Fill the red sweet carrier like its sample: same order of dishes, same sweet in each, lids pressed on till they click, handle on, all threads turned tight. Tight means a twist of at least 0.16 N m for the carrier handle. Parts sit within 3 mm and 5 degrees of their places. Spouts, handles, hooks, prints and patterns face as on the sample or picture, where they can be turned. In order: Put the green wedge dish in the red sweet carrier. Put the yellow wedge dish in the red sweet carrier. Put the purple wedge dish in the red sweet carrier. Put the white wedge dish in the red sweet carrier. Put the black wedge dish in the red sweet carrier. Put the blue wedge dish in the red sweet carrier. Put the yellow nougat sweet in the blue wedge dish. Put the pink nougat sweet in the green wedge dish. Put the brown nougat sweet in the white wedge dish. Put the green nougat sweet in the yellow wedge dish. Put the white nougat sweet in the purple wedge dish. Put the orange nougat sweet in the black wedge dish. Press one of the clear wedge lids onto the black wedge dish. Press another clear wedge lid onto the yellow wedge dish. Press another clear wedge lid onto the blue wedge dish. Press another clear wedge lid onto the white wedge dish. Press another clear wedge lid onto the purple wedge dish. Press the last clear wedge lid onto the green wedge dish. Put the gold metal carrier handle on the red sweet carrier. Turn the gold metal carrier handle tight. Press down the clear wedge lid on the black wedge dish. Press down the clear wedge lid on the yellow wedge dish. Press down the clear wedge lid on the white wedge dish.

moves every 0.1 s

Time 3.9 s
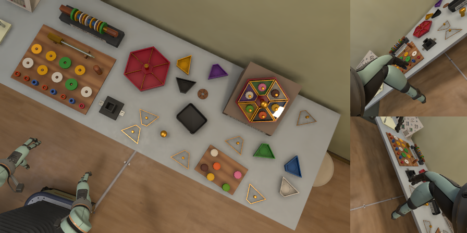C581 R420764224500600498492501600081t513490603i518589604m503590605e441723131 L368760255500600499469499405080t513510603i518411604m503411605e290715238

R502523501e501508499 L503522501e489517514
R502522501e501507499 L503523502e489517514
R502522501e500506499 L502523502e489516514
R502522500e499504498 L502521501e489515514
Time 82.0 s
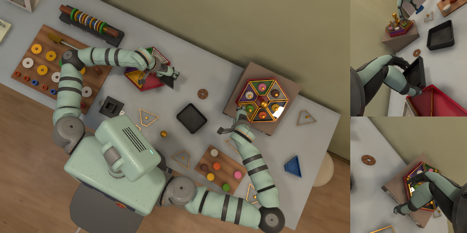C581 R569787295500600500536500593067t513499604i520579605m505579605e574727200 L492791342500600500400500509060t513497605i521424605m506424605e394763347

L483500502500530500500
L482500502500530500500
L482501502501530500500t502481499m499510499
L482500502501531500500
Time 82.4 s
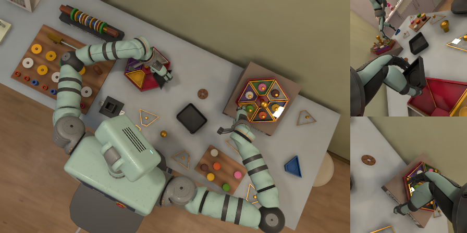C581 R569787295500600500536500593067t513499604i520579605m505579605e574727200 L485791344500600500415500552060t513497605i521424605m506424605e393765347

L482500502500531501500
L482500502500530501500
L483501501500530500500
L483504501500529500500
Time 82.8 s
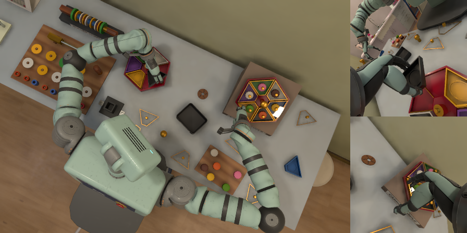C581 R569787295500600500536500593067t513499604i520579605m505579605e574727200 L478791345500600500447500585060t514497605i520424605m505424605e396764347

L485516501501524500500
L488529501501518501500
L493529500500510501500
L496521499
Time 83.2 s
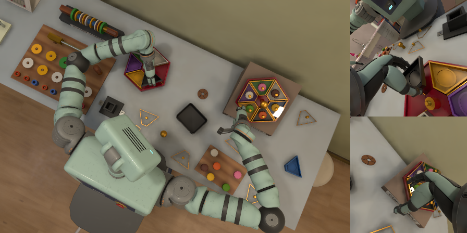C581 R569787295500600500536500593067t513499604i520579605m505579605e574727200 L474801345500600500473500596060t514497605i520424605m505424605e398767346

L498511499
R497499499 L498503499501500500500
hold
hold
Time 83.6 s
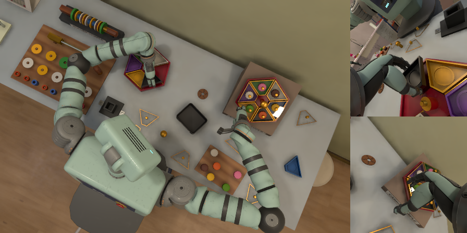C581 R569787295500600500536500593067t513499604i520579605m505579605e574727200 L474803345499600500473499596060t514497605i520424605m505424605e398769346

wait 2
L498501499
L498502499
Lt500481499m500509499
hold
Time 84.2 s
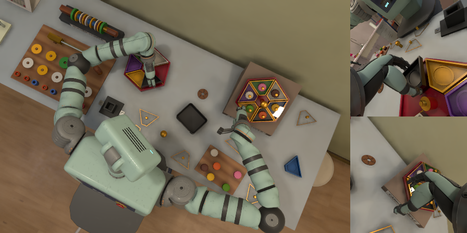C581 R569787295500600500536500593067t513499604i520579605m505579605e574727200 L474804345499600501473499596060t513497605i520424605m505424605e398769346

hold
L498504499500500499500
L497508498500501499500
L497510498
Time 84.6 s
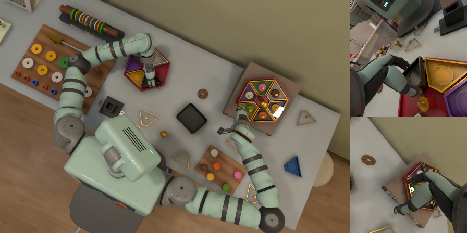C581 R569787295500600500536500593067t513499604i520579605m505579605e574727200 L473806345500600500474499596060t513497605i520424605m506424605e398770346

L498511499
L499510499
L499508499
L498505499
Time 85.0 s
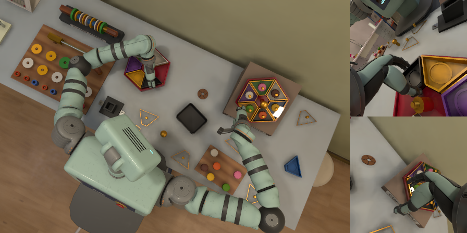C581 R569787295500600500536500593067t513499604i520579605m505579605e574727200 L474810345500600500474500597060t513497605i520424605m506424605e398773345

hold
hold
R503500495500503499500t500498500i500502500m500502500
R512501489499506498500t500497500i500503500m500504500 Lt500486499i499507500m500507499
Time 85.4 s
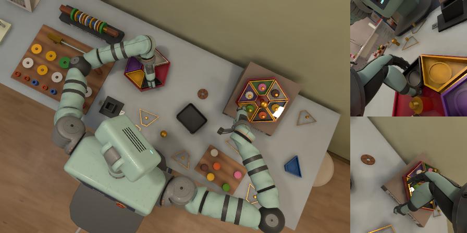C581 R570787294501600500538500593068t513499604i520580605m505579605e574727199 L474810345500600500474500597060t513497605i520424605m506424605e398773345

R523501481499511498500 Lt500495500i500502500m500502500
R532501474498515497500 Lt500501500i500499500m500499500
R539501469497518496500 Lt500501500i500499500m500499500
R545501466497521496500 Lt500501500i500498500m500498500
